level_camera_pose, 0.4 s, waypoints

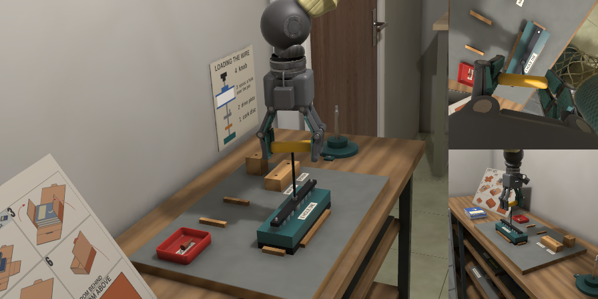R 90 386 980, 0 100 0, 94 0 -34, 78. Base. Camera 568, -3 36 93, 100 10 0
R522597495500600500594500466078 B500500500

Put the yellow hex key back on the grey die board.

R520590505499600500599501488069
